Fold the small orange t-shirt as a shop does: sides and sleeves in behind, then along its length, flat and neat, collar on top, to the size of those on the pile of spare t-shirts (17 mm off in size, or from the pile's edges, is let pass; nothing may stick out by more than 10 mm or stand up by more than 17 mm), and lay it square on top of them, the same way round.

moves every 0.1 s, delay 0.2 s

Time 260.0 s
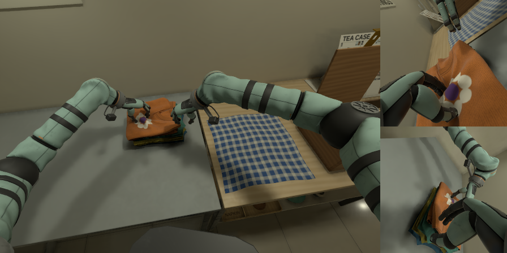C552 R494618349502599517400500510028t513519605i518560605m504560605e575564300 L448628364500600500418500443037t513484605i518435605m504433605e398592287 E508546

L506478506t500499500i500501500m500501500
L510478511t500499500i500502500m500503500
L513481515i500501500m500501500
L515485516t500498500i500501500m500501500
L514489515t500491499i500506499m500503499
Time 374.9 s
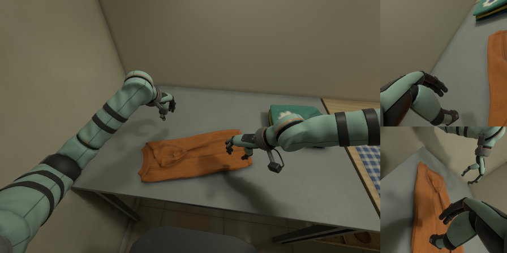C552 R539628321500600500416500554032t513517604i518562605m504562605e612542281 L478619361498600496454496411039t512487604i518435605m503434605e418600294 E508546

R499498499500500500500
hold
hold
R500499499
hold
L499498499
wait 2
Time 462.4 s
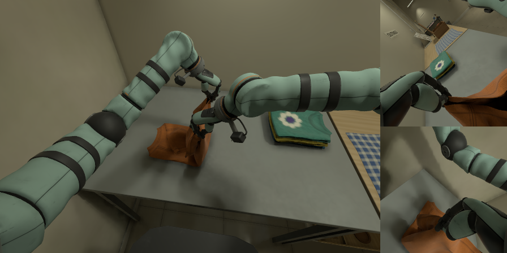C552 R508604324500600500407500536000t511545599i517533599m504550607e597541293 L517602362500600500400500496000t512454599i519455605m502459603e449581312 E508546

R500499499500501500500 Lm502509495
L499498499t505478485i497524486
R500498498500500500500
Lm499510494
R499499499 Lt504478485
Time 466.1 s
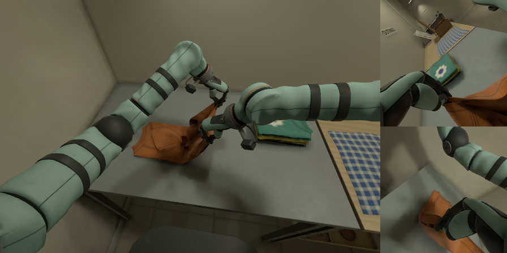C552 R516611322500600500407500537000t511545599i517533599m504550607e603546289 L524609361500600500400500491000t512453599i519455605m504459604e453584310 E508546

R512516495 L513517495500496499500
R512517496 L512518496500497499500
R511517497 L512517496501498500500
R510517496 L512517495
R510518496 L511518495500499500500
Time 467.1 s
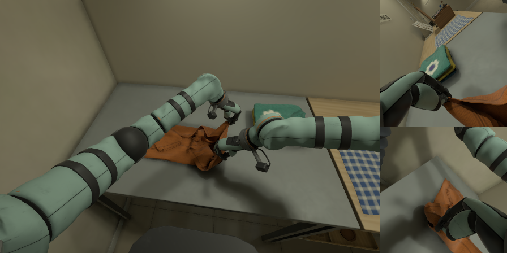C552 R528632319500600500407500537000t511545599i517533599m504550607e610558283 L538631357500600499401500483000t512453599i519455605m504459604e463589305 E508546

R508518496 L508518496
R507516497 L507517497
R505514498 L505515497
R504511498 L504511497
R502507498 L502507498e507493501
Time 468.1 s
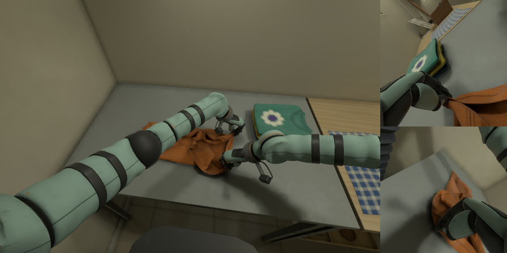C552 R533645318500600500407500537000t511545599i517533599m504550607e611565280 L544645356500600500402500482000t512453599i519455605m504459604e470588302 E508546

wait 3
R498499499
hold
R498498499
hold
hold
R500499499 L500498499
R502500498 L501499499
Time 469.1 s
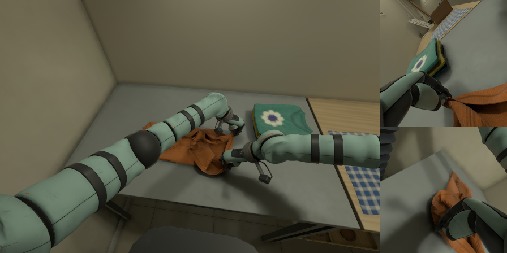C552 R533645318500600500407500537000t511545599i517533599m504550607e611566280 L544645356500600500402500482000t512453599i519455605m504459604e470588302 E508546

R505501496 L503500499
R507502495 L504501499500499500500
R507501496 L504500499e512488502
R506501497 L503500499e512487502
R504500497 L501499499500500500500e511489500
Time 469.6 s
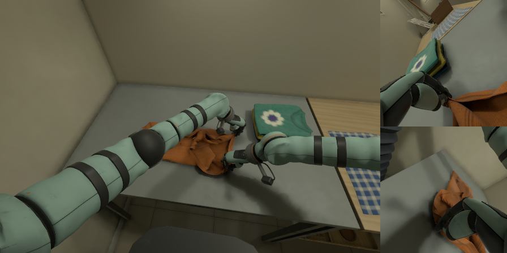C552 R536646317500600500407500537000t511545599i517533599m504550607e613565278 L546646356500600500402500482000t512453599i519455605m504459604e474585302 E508546

R502500497501500500500t506520488i499491495 L500499498e509493499
Rt505513493i500496498m500486493 Lt504487492i497518491m500506496e505496500
R500499499500500500500t503497501i501507503m499493496 Lt502504501i499506497m500498499
Rt502486505i501514505m499498498 Lt501516505i499497500m500493501
Rt503483506i501514505 Lt501519506i499495500m500493501
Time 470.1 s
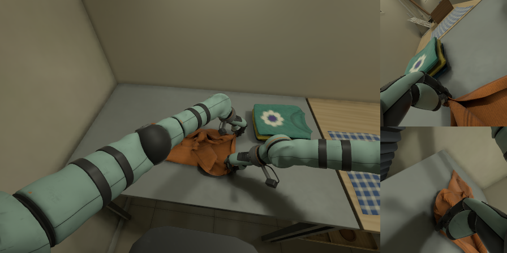C551 R538647316500600501407500537000t510545599i517534600m504551607e614566277 L547647356500600500402500482000t512453599i519455605m503458604e477582302 E508546

Rt504481506m500498498 Lt501523506i499495500m500493501
Rt505481505 Lt501525506i499496500m500494501
Rt503491502 Lt501514502i499499500
Rt500498500i500504500m500502500 Lt500504500i499497500m500497500
Ri500504500m500504500 Lt499498500i500498500
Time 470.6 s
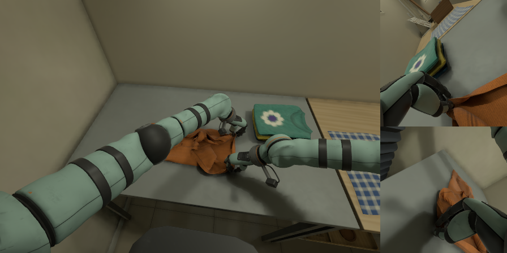C551 R538647316500600500407500537010t514526605i518548605m503549605e614566277 L547647356500600500402500482012t513475605i518450605m503449605e477582302 E508546

Ri500504500 Lm500499500
hold
Rt499499499i500503500m500502500 Lt500502499i500497500m500497500
Rt500497500i500504500m500504500 Li500496500
Lt500503500m500497500
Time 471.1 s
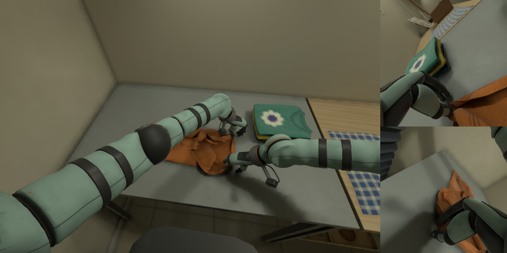C551 R538647316500600500407500537014t513526605i518553605m503553605e614566277 L547647356500600500402500482015t513475605i518447605m503447605e477582302 E508546

hold
Rt500497500i500502500 Lt500503500i500497500m500497500
Rt500496500i500503500m500503500 Lm500497500
hold
hold
hold
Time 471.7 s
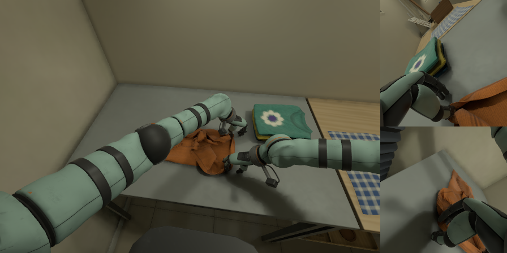C551 R538647316500600500407500537024t513521605i518557605m503558605e614566277 L547647356500600500402500482024t512479604i518442605m503442605e477582302 E508546

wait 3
L498497498
hold
hold
R499497498 L498492498
R499495498 L499487497
R498493499 L499481497
R499491499 L498477498e486496510
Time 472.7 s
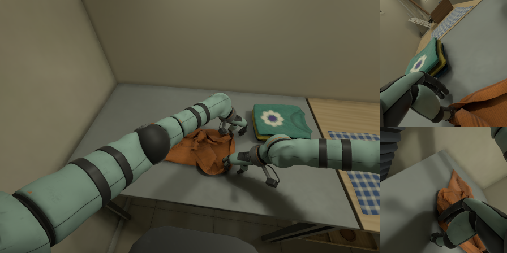C551 R538647316500600500407500537027t513520605i518558605m503559605e614565277 L547645356500600500402500482026t512480604i518441605m503441605e474583303 E508546

R499489499 L495475499500502500500
R499487499 L489475500
R499487499 L481474503500502500500
R499488498 L474476506500503500500
R499487498 L469480508499503500500
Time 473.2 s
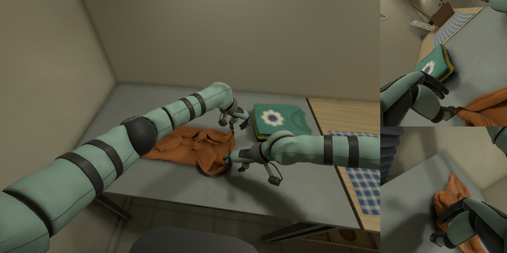C552 R538641316500600500407500537027t513520605i518559605m503559605e615561277 L544633357500600500401500484026t512480604i518441605m503441605e463581309 E508546

R500487498 L466485508499503500500
R500488497500499500500 L467490508500503499500
R499488496500498500500 L469493507500503500500
R499487496 L470496506
R500487495500499499500 L470497506499502500500
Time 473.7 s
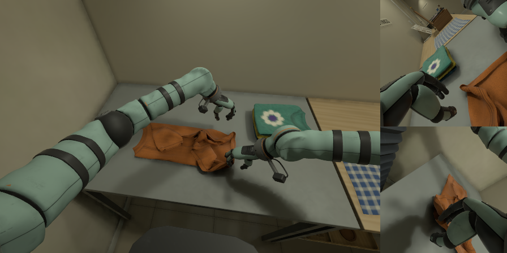C552 R539635315500600501407500536027t513520605i518559605m503559605e617557276 L528625361500600500401500489026t512480604i518441605m503441605e449581312 E508546

R500488495 L469497506
R499489495499499500500 L469497506500502500500
R497489496499498500500 L469497506
R496489496500498500500e498491503 L468498507500501500500
R495490497500498500500 L468498507500502500500
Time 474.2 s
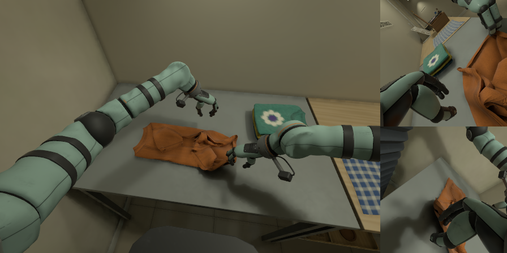C552 R539629313500600500406500534027t513520605i518559605m503559605e618553275 L511624365500600500400500493026t512480604i518441605m503441605e438582312 E508546

R493491498 L470498506
R493492498500499500500 L475498504500501500500
R494494498 L480498503500501500500
R495495498500499500500 L485498502
R497496499 L490499501500501501500
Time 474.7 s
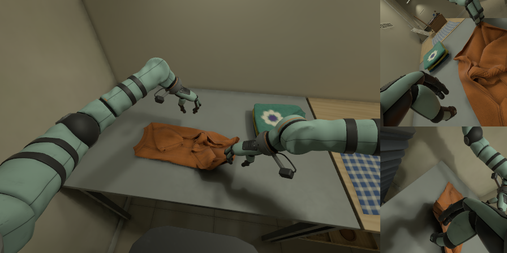C552 R536625312500600500405501531027t513520605i518559605m503559605e617550276 L496624369500600500400501495026t512480604i518441605m503441605e430582310 E508546

L495498500
hold
hold
hold
hold
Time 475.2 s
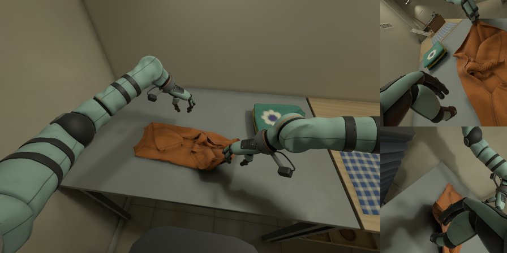C552 R535624313500600500405501531027t513520605i518559605m503559605e617550277 L492624370500600500400500496026t512480604i518441605m503441605e429581310 E508546

L500499499
L501500499
hold
L500498499
hold
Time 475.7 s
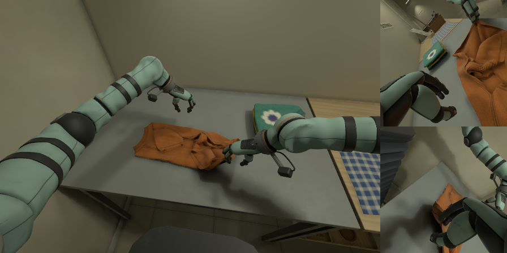C552 R535624313500600500405501531027t513520605i518559605m503559605e617550277 L492624370500600500400500496026t512480604i518441605m503441605e430581311 E508546

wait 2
Rm501499500
R500499498t500499500i500501500m501501500
R502501498t500498500i500502500m500502500
R505503498t500497500i500504500m500503500
R507504498t500498500i500502500
R509505498t500495500i500505500m500505500
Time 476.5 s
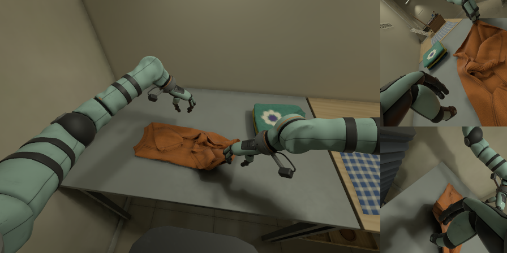C552 R536625312500600500405501530030t513518605i518560605m503561605e617550276 L492624370500600500400500496026t512480604i518441605m503441605e430581311 E508546

R510506497t500498500i500502500m500501500
R510507497t500493500i500507500m500506500
R509507498501500500500t500498500i500501500m500501500
R509508498t500493500i500506500m500506500
R508508497t500498500i500501500m500501500
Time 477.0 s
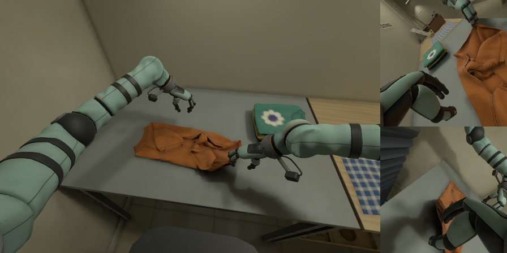C552 R542629312500600500405500531041t513513605i518567605m503567605e620552273 L492624370500600500400500496026t512480604i518441605m503441605e430581311 E508546

R508508497500499500500t500493500i500507500m500507500
R508508498t500498500i500502500m500502500
R507508498t500493500i500507500m500507500
R507509498t500497500i500502500m500502500
R507509498t500492500i500507500m500507500
